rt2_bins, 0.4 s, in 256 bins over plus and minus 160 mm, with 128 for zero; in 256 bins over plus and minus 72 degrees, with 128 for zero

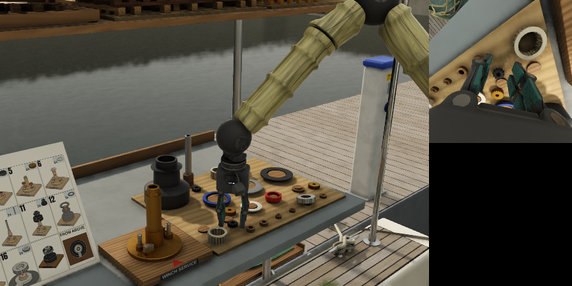R 685 -19 49, 3 -8 -100, 95 32 0, 42. Camera 210 1055 684, 42 -84 -34, -89 -45 1

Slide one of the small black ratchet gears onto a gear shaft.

0 130 128 112 128 128 128 159
